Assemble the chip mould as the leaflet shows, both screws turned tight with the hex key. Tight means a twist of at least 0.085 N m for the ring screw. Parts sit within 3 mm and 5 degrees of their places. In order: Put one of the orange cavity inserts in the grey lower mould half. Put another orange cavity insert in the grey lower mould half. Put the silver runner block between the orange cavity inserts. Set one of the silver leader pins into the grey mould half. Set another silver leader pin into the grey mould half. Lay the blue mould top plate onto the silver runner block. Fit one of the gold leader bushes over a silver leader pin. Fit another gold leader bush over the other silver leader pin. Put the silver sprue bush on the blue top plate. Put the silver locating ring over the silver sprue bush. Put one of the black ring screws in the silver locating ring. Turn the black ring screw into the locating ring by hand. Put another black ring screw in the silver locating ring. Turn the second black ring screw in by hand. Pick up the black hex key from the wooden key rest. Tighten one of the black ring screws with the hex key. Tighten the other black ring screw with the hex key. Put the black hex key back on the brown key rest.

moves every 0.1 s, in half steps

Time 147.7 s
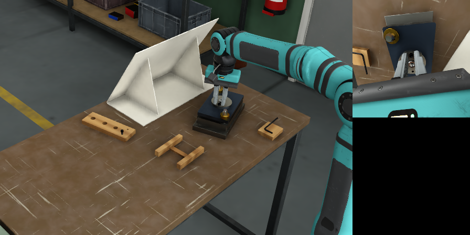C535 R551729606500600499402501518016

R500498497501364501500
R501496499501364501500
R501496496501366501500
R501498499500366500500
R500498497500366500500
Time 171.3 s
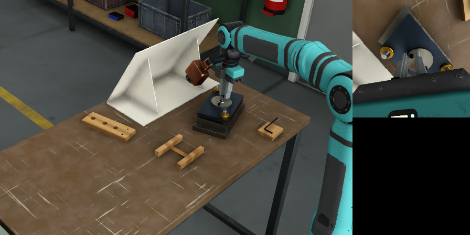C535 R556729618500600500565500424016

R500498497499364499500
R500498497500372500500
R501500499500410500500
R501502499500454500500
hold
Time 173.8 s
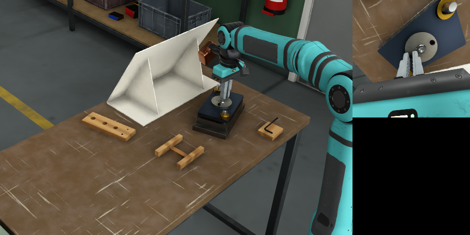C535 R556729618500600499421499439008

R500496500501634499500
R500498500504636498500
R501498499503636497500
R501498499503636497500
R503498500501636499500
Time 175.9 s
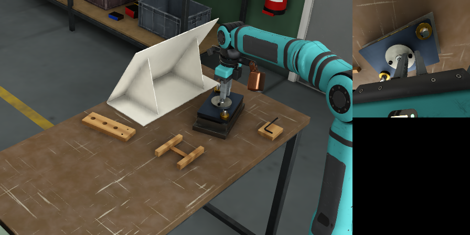C535 R556729618500600500555500583016

R501494496500412500500
R501496496500378500500
R501498499501366501500
R500498497501364501500
R500498497501364501500
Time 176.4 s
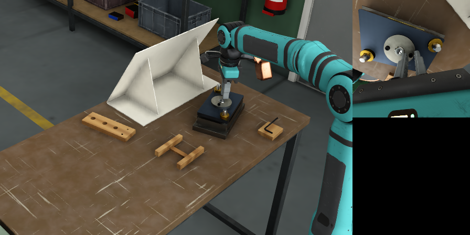C535 R556729618500600499478500598016

R500496497501366499500
R500496497501366499500
R500496497503366500500
R500498497501364501500
R503498497501364501500
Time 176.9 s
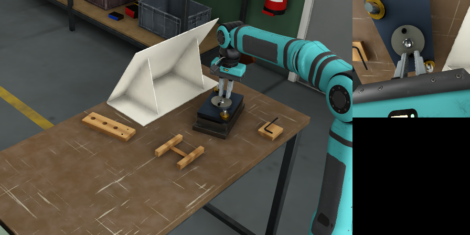C535 R556729618500600500406500534016

R501498499500364500500
R501496499500366500500
R500496497500366500500
R500496497500366500500
R501498496500366500500
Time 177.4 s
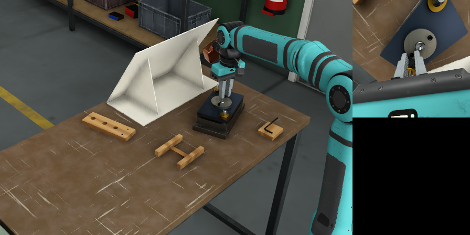C535 R556729618501600500421500439016

R500498497499364501500
R501498499499364501500
R501496499499364501500
R501496499500366500500
R500496497500366500500
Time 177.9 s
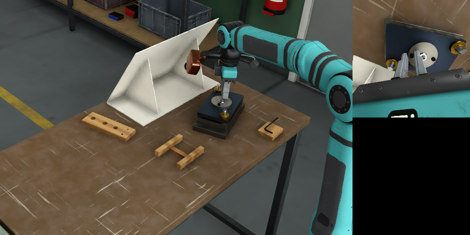C535 R556729618500600500510500401016

R500498497500366500500
R500498497499366501500
R500498497500364500500
R501498499500364500500
R501498499500372500500
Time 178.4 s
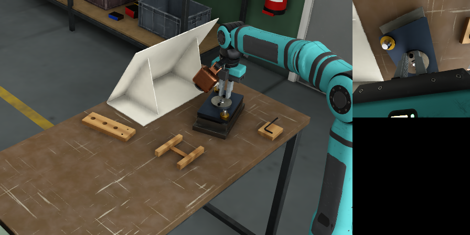C535 R556729618500600500589500455016

R501500499499410499500
R500500497
R500500497500486500500
R500500497500498500500
hold
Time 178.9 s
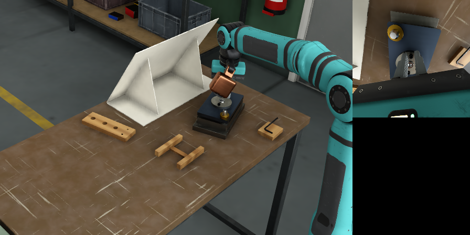C535 R556729618500600500600500494016

R500498497500500500484
hold
hold
hold
R501496496500508500500
R501496496500546500500
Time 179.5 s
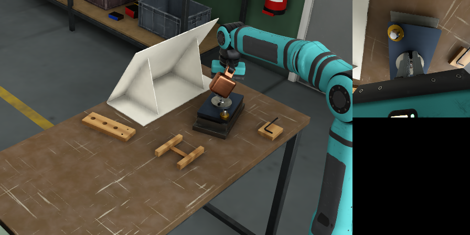C535 R556729618500600500600500493008

R501496496500588500500
R501496496500620500500
R501496496500632500500
R500496497500636500500
R500496497500638500500
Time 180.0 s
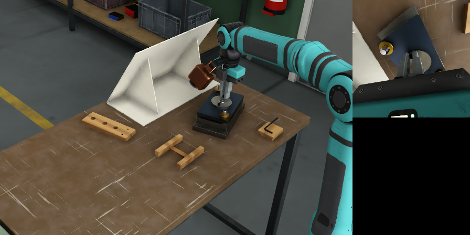C535 R556729618500600500565500424008

R500496497500636500500
R500496497501636501500
R500496497503634500500
R500496500503636500500
R500496500501634499500
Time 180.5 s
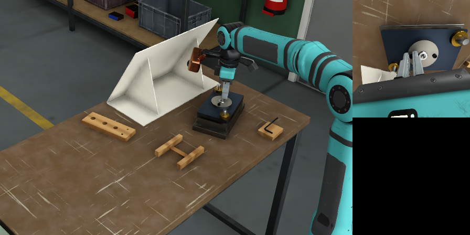C535 R556729618500600499470499405008

R500496500501636501500
R500496500503634500500
R500496500503636500500
R500496500501634499500
R500496500501636499500
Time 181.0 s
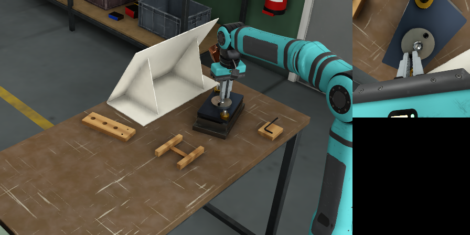C535 R556729618500600499403499475008

R501496499501634499500
R503496500501636499500
R503496500501636499500
R503496500501636499500
R503496500501634499500
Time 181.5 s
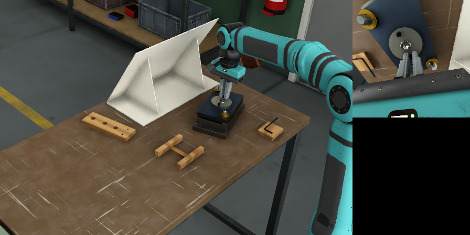C535 R556730618499600500427500569008

R503496500499634499500
R503496500499634499500
R504496498499636499500
R504496498501636499500
R504494498501628499500
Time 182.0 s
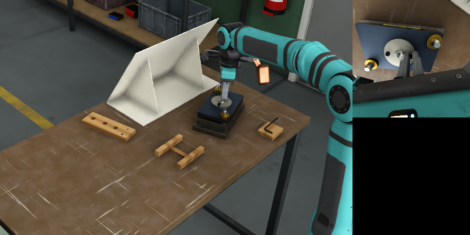C535 R556730618499600500519500598008

R504494498500590500500
hold
R503494497499514499500
hold
hold
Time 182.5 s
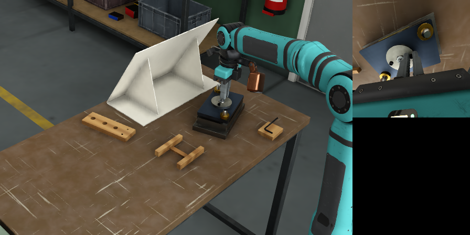C535 R556730618500600500556500583008

hold
R503492497500498500510
R503490497500492500508
R503492497500454500500
R500494497501412499500
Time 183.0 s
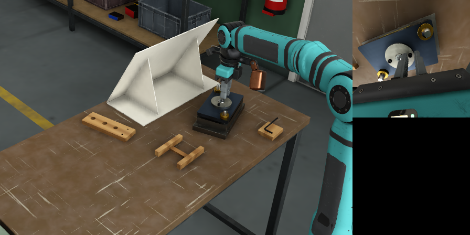C535 R556729618500600500544500590016

R500498497501378499500
R500498497500366500500
R500498497500364500500
R501498499500366500500
R501496499501366501500
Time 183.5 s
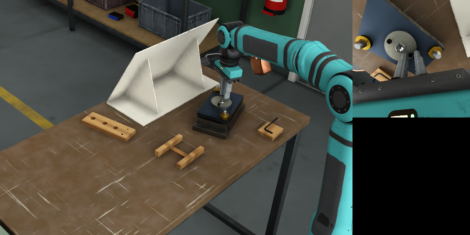C535 R556729618500600499450500587016

R500496497501366501500
R500496497501364501500
R500498497501364499500
R503498497501364499500
R501498496500366500500
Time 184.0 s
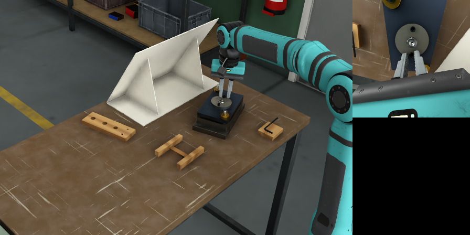C535 R556729618501600500400501504016

R501496496500366503500
R500496497500366503500
R501498499501364501500
R501498499500364500500
R501498499500364500500
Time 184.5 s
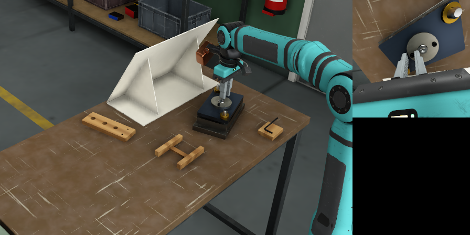C535 R556729618500600500443500418016

R500496497500366500500
R500496497500366500500
R500496497500366500500
R501498499499366501500
R501498499499364501500
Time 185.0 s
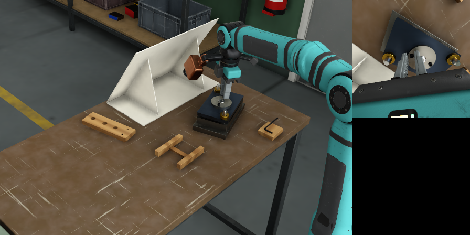C535 R556729618500600500539500408016

R501498499500364500500
R500498497500364500500
R500498497500366500500
R500498497499374499500
R500498497500410500500
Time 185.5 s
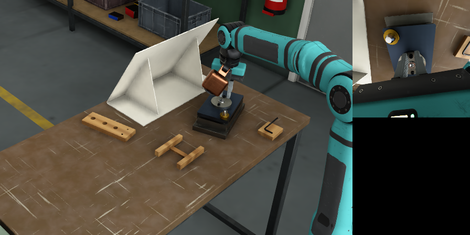C535 R556729618500600500598500481016

R500500497
R500500497500486500500
hold
hold
R501498499500500500484
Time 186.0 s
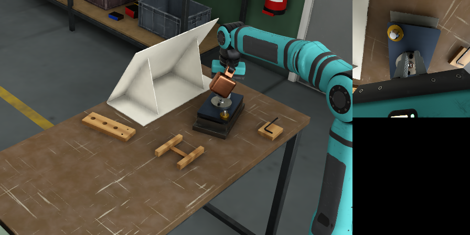C535 R556729618500600500600500494016

hold
hold
hold
R501498499501508499500
R501498499501546499500
R501498499500588500500
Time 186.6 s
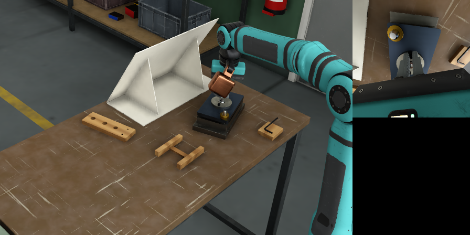C535 R556729618500600500599500487008

R501498499500620500500
R500498497500632500500
R500498497501634501500
R500498497501636501500
R499498499503636500500
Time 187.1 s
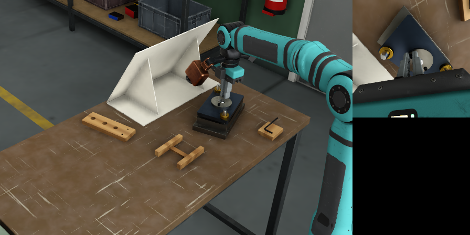C535 R557729618500600499548499412008

R499498499503636500500
R500498500503634500500
R500498500501634501500
R500498500501636501500
R500498500503636500500
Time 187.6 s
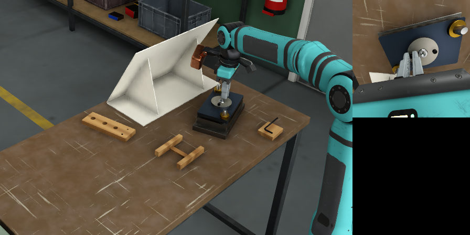C535 R556729618500600499451499413008

R500498500501636499500
R500498500501634499500
R501498501501634499500
R501498501503636497500
R501498501503636497500
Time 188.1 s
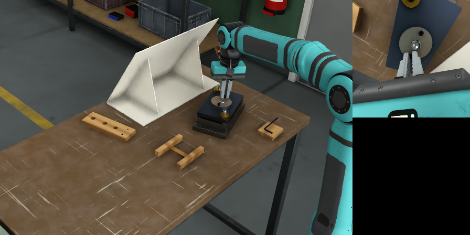C535 R556729618499600499400499494008

R501498501501636499500
R503498503501636499500
R504498501501636499500
R504498501501634499500
R504498501500634497500
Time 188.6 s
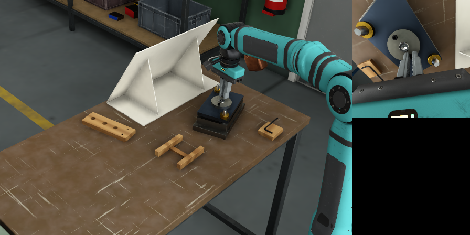C535 R556729618499600500442500582008

R506498500500634497500
R504498498500636497500
R504498498500636497500
R504498498499628499500
R504498498500590500500
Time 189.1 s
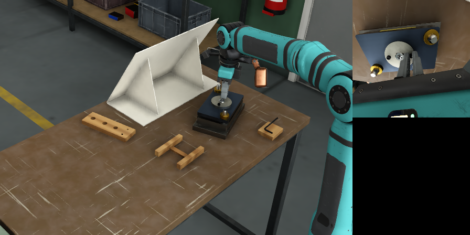C535 R556729618500600500537500593008

R504498498500548500500
hold
hold
hold
R503496497499498499510
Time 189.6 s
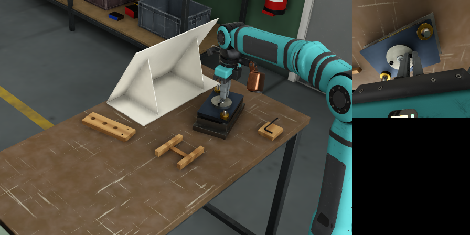C535 R556729618499600500556500583008

R503494497499492499508
R503494497500454500500
R501496496501412499500
R500496497501378499500
R500498497500366500500
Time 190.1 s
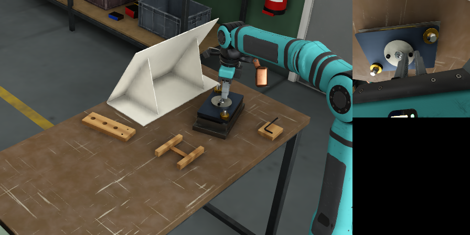C535 R557729618500600500519500598016

R500498497500364500500
R500498497500364500500
R500496497501366501500
R500496497501366501500
R501496499501366501500
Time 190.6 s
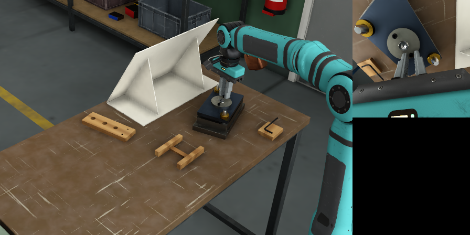C535 R556729618500600499427500568016

R503498497500364500500
R501498499500364500500
R500498497500364500500
R500496497501366501500
R501496496501366501500
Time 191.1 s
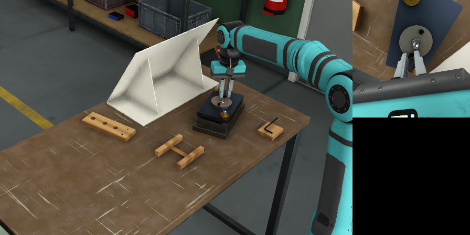C535 R556729618500600499403500474016

R501496496501366501500
R500498497500364500500
R500498497500364500500
R501498499499366501500
R501496499499366501500
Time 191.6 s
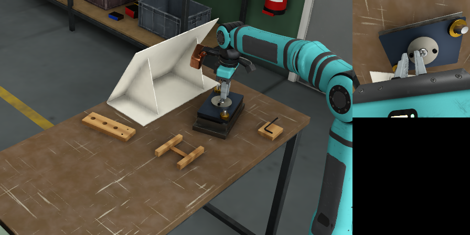C535 R556729618501600500470500405016

R501496499499366501500
R500498497500364500500
R500498497500364500500
R500498497500364500500
R501496499500366500500
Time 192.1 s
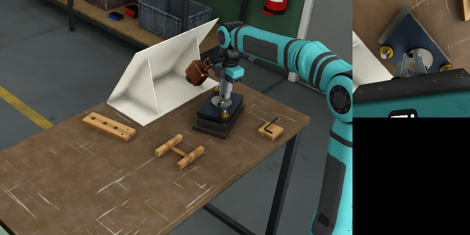C535 R556729618500600500565500424016

R501498499500366500500
R501498499500374500500
R500500497499410499500
R500500497499452499500
R500500497
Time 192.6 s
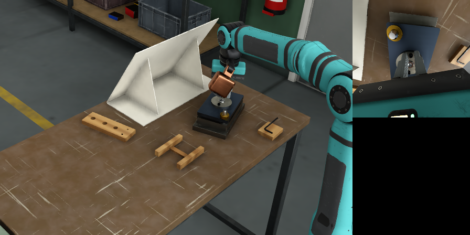C535 R556729618500600500600500493016

R500500497500498500500
hold
R500498497500502500484
hold
hold
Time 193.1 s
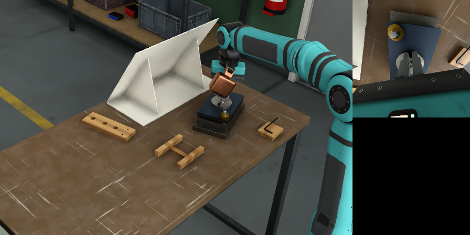C535 R556729618500600500600500493008

hold
R501498499500508500500
R501498499500546500500
R501498499500590500500
R501498499501624499500
R501498499503638500500
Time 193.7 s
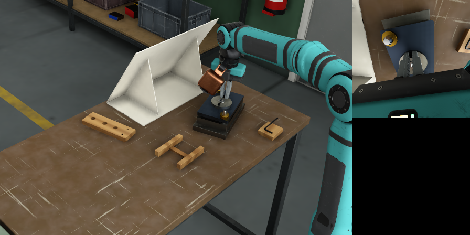C535 R556729618500600499589499454008

R501498499503640500500
R501498499501640501500
R501498499501640501500
R501498499501640501500
R501498499501640499500
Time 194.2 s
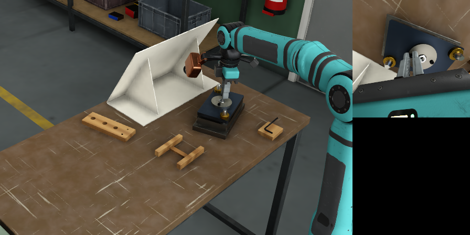C535 R556729618500600499504499400008

R501498499501640499500
R501498499501640499500
R501498499501640499500
R501496499501640499500
R501496499501640499500
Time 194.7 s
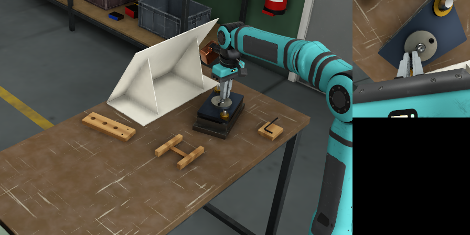C535 R556729618499600499416499446008

R501496499501640499500
R501496499503640497500
R501496499501640499500
R501496499501640499500
R501496499501640499500
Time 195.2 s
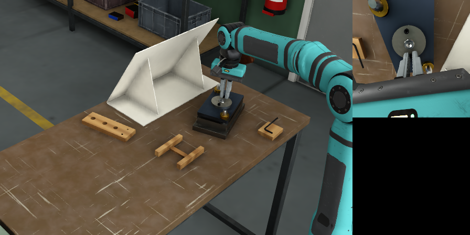C535 R556729618499600500411499546008

R501496499499632499500
R501496499499592499500
R501496499499548499500
hold
hold
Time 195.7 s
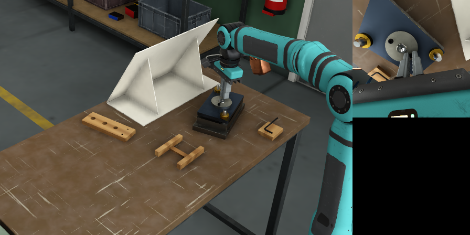C535 R556729618500600500454500589008

hold
R501496499501500499512
hold
hold
R500498497500498500500
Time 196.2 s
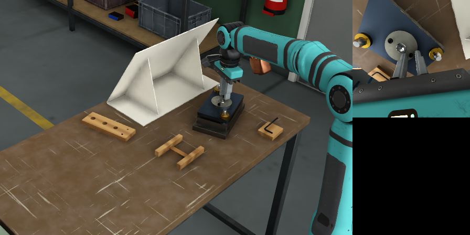C535 R556729618500600500455500589020

R500496497
R500488497
R504478496501498499500
R520474491505496491500
R538478484511490483504
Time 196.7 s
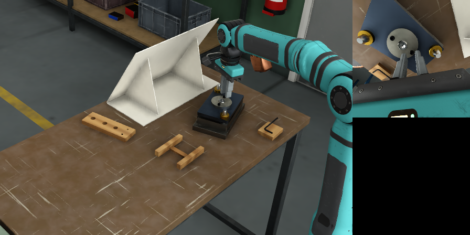C535 R558726618503600501453500588020

R557488477515486473500
R570498473519482468500
R576506473522482466500
R579510470523480464500
R577512471525482465500
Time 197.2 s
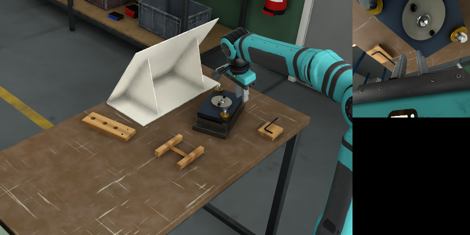C535 R573727613524595517442500581024

R577514471525482465500
R576514473526482467500
R573516473526480467500
R573518473528480468500
R572520474529480470500
